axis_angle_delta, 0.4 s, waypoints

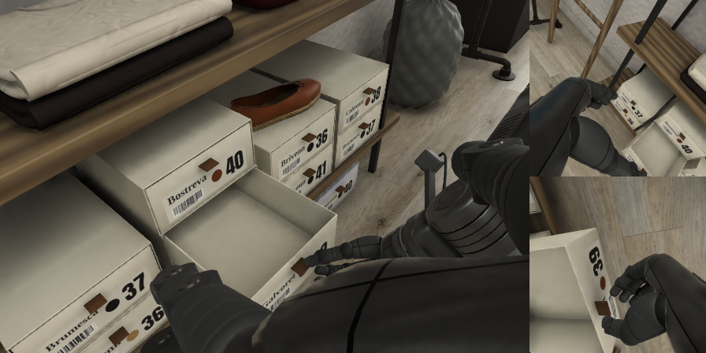R 544 -70 185, 93 -18 -32, -34 -12 -93, 27, tips 15 26 125, 21 68 126, 4 68 125, -12 68 122, -28 70 109. L 590 163 548, 9 -81 -58, -94 -27 23, 96, tips 15 12 123, 21 -106 124, 4 -106 125, -13 -107 122, -28 -104 102. Camera 613 249 654, 0 -74 -67, -100 5 -6

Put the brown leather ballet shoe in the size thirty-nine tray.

right position: -2.8 -1.1 0.9; rotation: -0.58 0.59 0.56 12.6; gripper: 2.8; thumb: 0.0 0.0 0.0; index: 0.0 0.0 0.0; middle: 0.0 0.0 0.0; ring: 0.0 0.0 0.0; little: 0.0 0.0 0.0
left position: 0.0 0.0 0.0; rotation: 0.57 -0.76 -0.31 0.1
